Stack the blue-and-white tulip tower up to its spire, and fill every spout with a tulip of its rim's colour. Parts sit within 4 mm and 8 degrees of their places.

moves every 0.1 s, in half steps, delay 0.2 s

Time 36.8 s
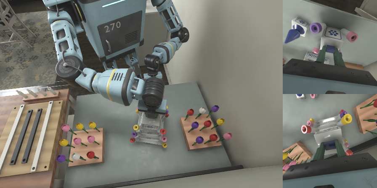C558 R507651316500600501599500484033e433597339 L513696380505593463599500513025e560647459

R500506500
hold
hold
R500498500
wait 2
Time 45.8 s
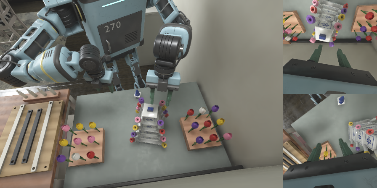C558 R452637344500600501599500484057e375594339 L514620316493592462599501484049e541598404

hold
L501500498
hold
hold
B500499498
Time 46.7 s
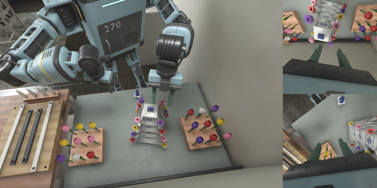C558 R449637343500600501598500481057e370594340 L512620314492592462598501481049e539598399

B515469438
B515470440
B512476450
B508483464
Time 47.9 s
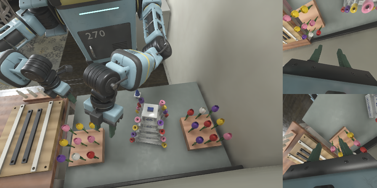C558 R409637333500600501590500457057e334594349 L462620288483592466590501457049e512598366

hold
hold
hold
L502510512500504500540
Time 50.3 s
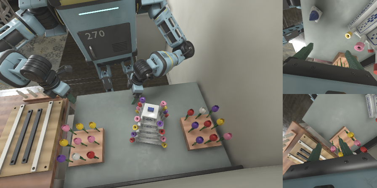C558 R409637332501600501590500457057e334594349 L479675362465594494513499401105e558637414

L517568569502530500500
L514568553500530500500
L511566534500526498500
L505552518500518498500
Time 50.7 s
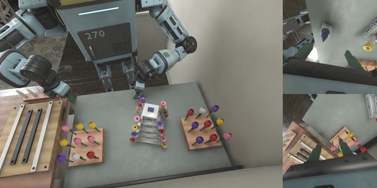C558 R409637333500600501590500457057e334594349 L483689378465594503491500400105e563638425

L502534508502512500500
L502516502
hold
hold
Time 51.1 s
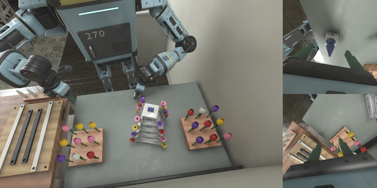C558 R409637332500600501590500457057e334594349 L484698381466594508478500402105e562639426

hold
L498504500500500500467
L494512500
L492522500500498500500
L492530500
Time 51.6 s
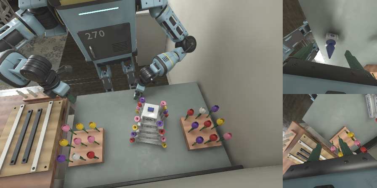C558 R409637332500600501590500457057e334594349 L484699381466594508478500402095e562640426

L494534500498498500500
L496534500
L500532500
L500530500
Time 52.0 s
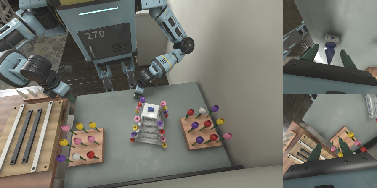C558 R409637332500600501590500457057e334594349 L482706381466594507479500402072e559642427

L500522500
L500516500
hold
hold
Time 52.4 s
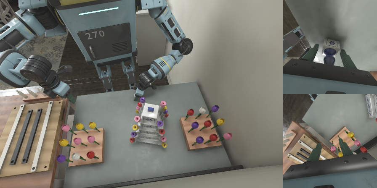C558 R409637332500600501590500457057e334594349 L482711381466594506479499402072e558643427

L500504502502500498460
L500504502502500498460
L500504500500500500460
L500502500500500500460
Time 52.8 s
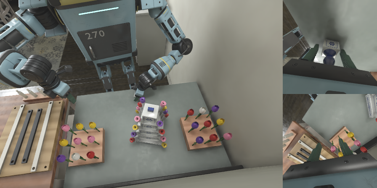C558 R409637333500600501590500457057e334594349 L482711381467594507479500402056e558643427

L500504500500500500490
L500504500500500500490
L500504500500500500490
hold
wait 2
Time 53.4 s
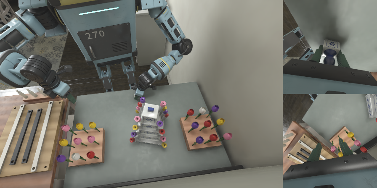C558 R409637333500600501590500457057e334594349 L482711381467594507479500402043e558643427

hold
R498502490498504502495 L500492500
R497504478494508506500 L500476500500498500500
R497508462490512510500 L500446500504496502500
R500516450486518511500 L500422500510492504500
R502528446481522513500 L504406496518486507500
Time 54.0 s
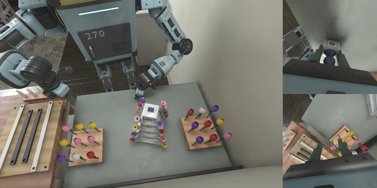C558 R408638329498600498589501453052e336594347 L482708381466594507480501402043e559642426

R506536446479522515500 L508398492524482511500
R510542450481522515500 L515396487526480513500
R512548454481522515500 L521398481528480513500
R509552462481522515500 L529404473530480513500
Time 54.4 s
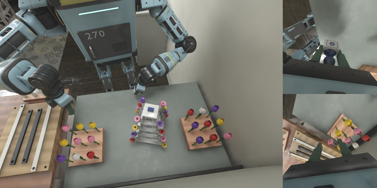C558 R409644318487598487580503440052e343597343 L483688380459590516491513401043e564636423

R507556470481522515500 L535408465530480513500
R505556478481522515500 L544414458530478511500
R503552484481520513500 L548420452528478511500
R500542492486514509500 L552424448528480513500
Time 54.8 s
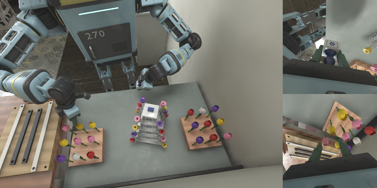C558 R411655310473594478568503427052e352602340 L490667374449581527503533406043e567630418

R498528496492510506500 L554428446528480513500
R498514500496504504500 L556428444528480511500
L556430444526480511500e503464466
L556430444526480511500
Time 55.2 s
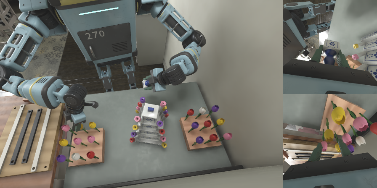C558 R411663308464589473560500420052e356606340 L502651362437570534514553416043e569623412

L556430442526480511500e501456462
L554432442528480511500e500450458
L554430442526480511500e500444458
L554432446524482511500e494446458
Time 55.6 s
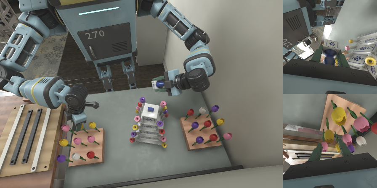C558 R411663309464589473560500420052e356606340 L514636350427557536520569431043e569614404

R500500500 L550438450522482509500e488454458
L537452461518486507500
L525470473512492504500
L511486486506496502500
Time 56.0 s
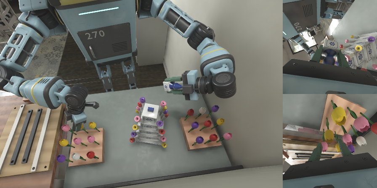C558 R411663308464589473560500420052e356606340 L525622338418546535523582447043e567604395

hold
hold
hold
hold
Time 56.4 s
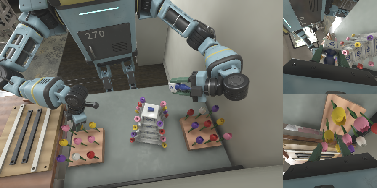C558 R411663309464589473561500420052e356606340 L527619336416543534523584451043e565603393

L498500498496502498500
L492500496492506496500
L484500489484512493500e493482486
L481500485478516491500e493472482
L479498483474520489500e493466482
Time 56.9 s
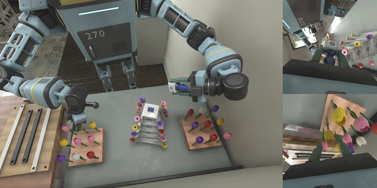C558 R411663309464589473561500420052e356606340 L526620335418546535523581447043e565601392

L477500483474520489500e491468482
L477500481472520489500
L479498481472520487500
L479500481472520487500
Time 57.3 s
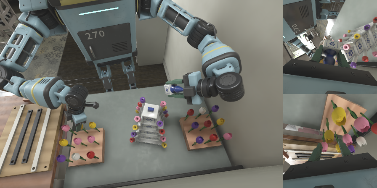C558 R411663308464589473560500420052e356606340 L522620331427558536520568430043e563595388

L479500481474520489500
L479500481474520489500
L479498481472520489500
L479498481472518487500
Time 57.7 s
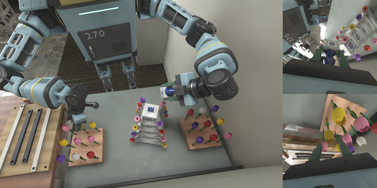C558 R411663308464589473560500420052e356606340 L517620327438571533513551415043e559592384

L479498479472518487500
L479498479472520489500
L479498479474520489500
L479500479474520489500e492484492
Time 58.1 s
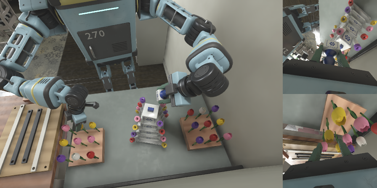C558 R411663309464589473560500420052e356606340 L512620323450583525504531405043e557590382

L477500479472520489500
L477506479472518489500
L479516479476518489500
L485526483482514491500
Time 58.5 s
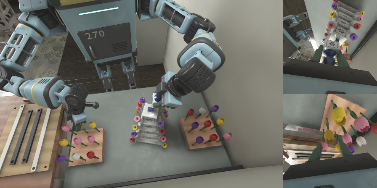C558 R411663308464589473561500420052e356606340 L507620319460590515491512401043e556588381

L488530488488510494500
L494522496492504498500
L498514498
L502506500
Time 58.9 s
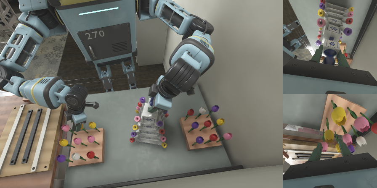C558 R411663308464589473560500420052e356606340 L504625315467594507482501402043e555590380

hold
hold
hold
hold
hold
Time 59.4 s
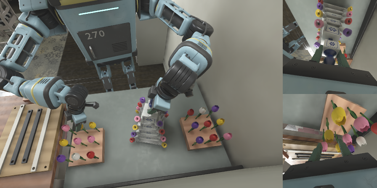C558 R411663308464589473560500420052e356606340 L504627315466594506482500402043e555590381

R500508500 L498500502500504500500
R502516500500502500500 L494504504502506500500
R502528502 L492510506502506500500
R502536502 L492512508502506500500
R502540502 L494514506500506500500
R502536502 L496516502
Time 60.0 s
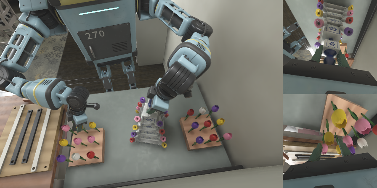C558 R411668309463589473560500420052e357608340 L503628316466594508478501402043e554591380

R502528500 L498518500
R500518500500500500476 L500518500
L502518500
L502518500
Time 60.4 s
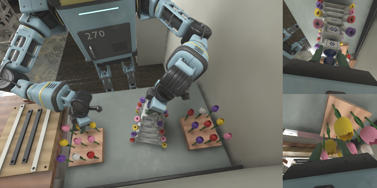C558 R412675309463589473560500420052e358611341 L502632317467594509476501403043e554593380

L502514500
L500510500
hold
hold
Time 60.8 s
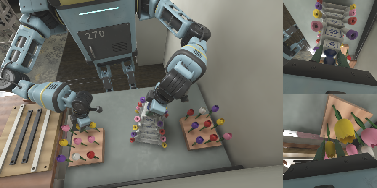C558 R412675309463589473560500420029e358611341 L503635317467594509476501403043e554595381

hold
hold
Le492524500
Le488536500
Le486536499
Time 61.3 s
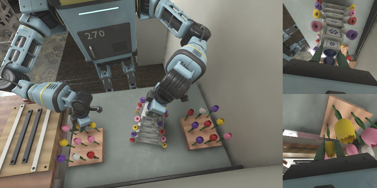C558 R412675309463589473560500420028e358611341 L503635317467594509476501403043e554596381

hold
hold
L500500500500500500500
hold
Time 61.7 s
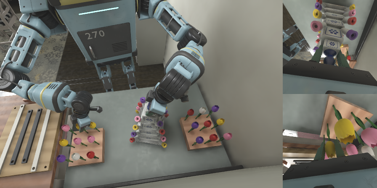C558 R412675309463589473560500420028e358611341 L503635317467594508476501403043e552600381

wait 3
R500488500 L500502500500500500524
R500474500 L500504502502500502500
R500452500
R500434500
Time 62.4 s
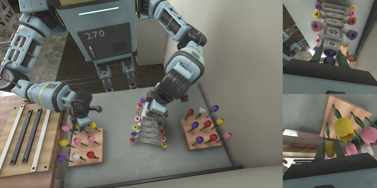C558 R412672309464589473560500420028e358610341 L503635317467594509476501403043e552600381

R502418500498506498500e493444486 L500494500
R502412504496512494500e493418482 L500480500
R505408516494520490500e493408484 L500454500
R509412532494526488500e494410488 L500436502
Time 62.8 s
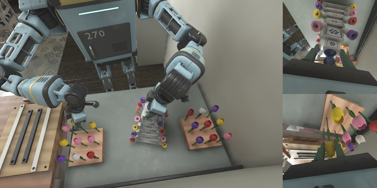C558 R412656309464589473557497418028e356598338 L503633317466594509476501403067e552600380

R514428555493532486500e498418494 L502424500e504448492
R517444573493534484500e502428496 L508426500500496500485e508442496
R523460591493534484500e510440496 L526446499500488500500
R526474603493532486500e522458495 L546480498500480502500
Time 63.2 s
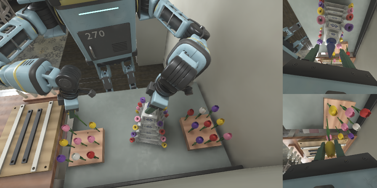C558 R415640320469592474537487408028e355581336 L503618317466594509477501403063e553590379

R534484605493532486500e536464491 L566514496498472504500
R542488602493534484500e552466488 L580538495498466504500
R550498596493534484500e569484483 L584556495498464504500
R561502588493534484500e585502483 L584556493498464504500
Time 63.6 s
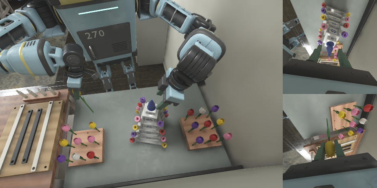C558 R421636342474593475512478403028e363572335 L516619316463593501497500400052e560591385

R573510577493534484500e599512486 L582552493498462504500
R584518565493534484500e606516490 L584554493498462504500
R592524551493534484500 L584558495498462504500
R599528538491532484500 L584554493498462504500
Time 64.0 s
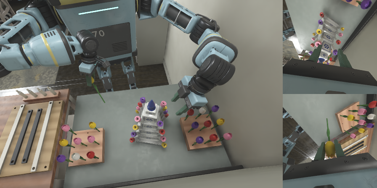C558 R436638358479595475485472405028e383573332 L534631315462592490524499403052e568597395

R603532530491532484500 L584552493498464502500
R603534524493530484500 L584554495498464502500
R599538516493526486500 L586556495498462504500
R590540507494522488500 L586556495498462504500
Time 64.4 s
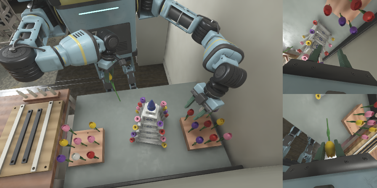C558 R458644365484595474460469414028e406580334 L552643314464591478550499413052e573602402

R568540497496516490500 L582558495498462504500
R544536488496510494500 L572562495498464504500
R525526487 L556566494500466502500
R510514490 L538564495498468502500e500520508
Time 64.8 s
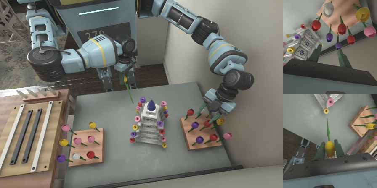C558 R473652365487595472447470421028e417586338 L570656313469589468572500431052e574606406

R502506494500500498500 L520552497498476502500e500514508
L510536500500486500500
L504516498500494500500
L500508500500498500500
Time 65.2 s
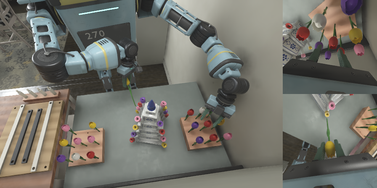C558 R474654364487595472447470421028e418587338 L576667312474589462583501444052e573610408

hold
hold
R502502496 L500502494
R502504490 L500506488
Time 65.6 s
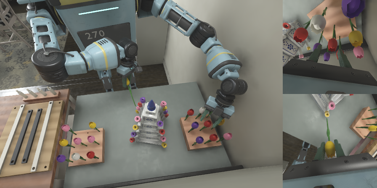C558 R474654364487595472447470421028e418587338 L576668312474589462584501445052e573610408

R503510486498498498500 L501518486500500498500
R505516482498498496500 L503528486
R505522482496498494500 L502536492
R505528484496498494500 L500536496
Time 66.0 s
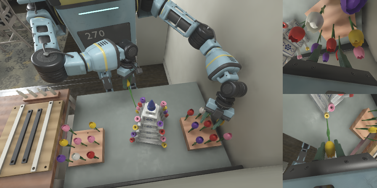C558 R475656361489595471447470421028e417588338 L576671309475589462584500445052e570611404

R505534484496496492500 L500530500
R505538482494496492500 L500518500500500500475
R505540482494498492500
R505536484494498492500 L500502500
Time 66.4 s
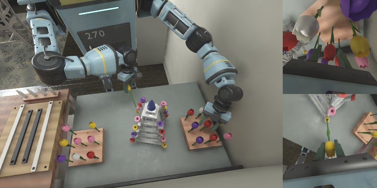C558 R476663358495595468447470420028e415591338 L576677309475589462584500445051e568614402

R502526488496498494500
R502514492496498496500
R502508496
hold
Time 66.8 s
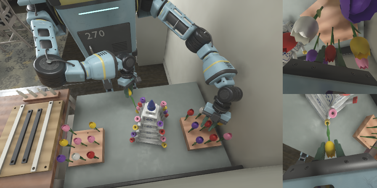C558 R477669355499594465447470421028e414594338 L576677309475589462584500445028e568614402

hold
hold
R500498500502500500523 L500488500
L500474500
L500450498
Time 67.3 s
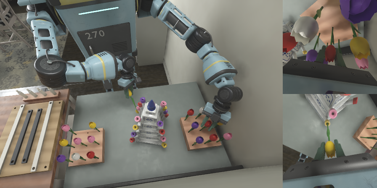C558 R477670355500594465447470421031e414594338 L576677309475589462584500445028e568613403

R498498502 L500432500
R498490504 L500416500
R500476508e504480498 L500410500500498500500
R499454516 L498402502502496502500
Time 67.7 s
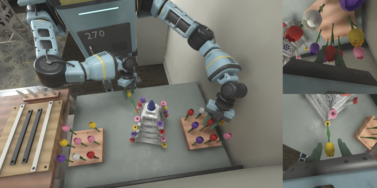C558 R477669355499594465447470421051e413594337 L576666309475589462584500445028e572609405

R497436520 L498398504504492504500e518454503
R484430511502504500500 L494406504508484508500
R466432497506508500500 L494420508512476512500
R447438476510510500500 L490436508513472515500
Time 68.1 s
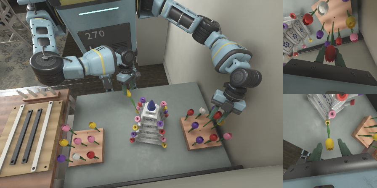C558 R476658358500594465447471421051e413587336 L576644309475589462586503449028e575600405

R430448457512514502500 L490450508513470517500
R418460447516516503500 L490460508513468517500
R414470445516516503500 L492466508515468517500
R412478443516516503500 L490472510515468515500
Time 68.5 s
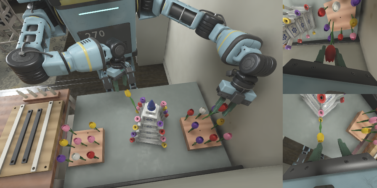C558 R464646352496596473440476424051e395580332 L574632311473590466594517470028e576595405

R412486443514516503500 L490476510515468515500
R410492443514516503500e396492510 L492478510515468515500
R408496441516516503500e399492516 L492480510517468515500
R408498439516516503500 L492486512517468515500
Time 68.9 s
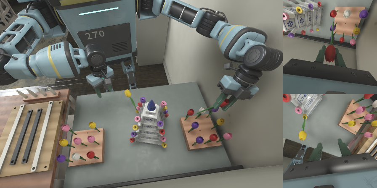C558 R445641340493599485432484429051e371579332 L572626313471591469596529496028e576593404

R410504441514516503500 L492490512515470515500
R410508443514516503500 L492490512516468513500
R412512443514516503500 L492492512518468513500e500490502
R414520443514516503500 L491496514520468513500
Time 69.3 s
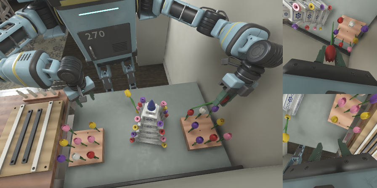C558 R425641327491600497424491436051e352580337 L570623315468591474590538522028e576592404

R416532445514516503500 L493496514518468511500
R422548451516516505500 L491502514520468511500
R432556457514516503500 L491498514520468511500
R449564468514514503500 L491498514518468511500
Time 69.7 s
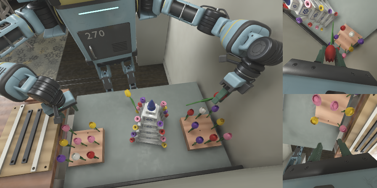C558 R407647315490599509417496445051e342583342 L568622318466592478578540548028e576591404

R467566479512512502500 L493500514518468511500
R482554489508508502500 L493502514520468509500
R492536498504506502500 L493502516520468509500
R498518500 L491502516520468509500
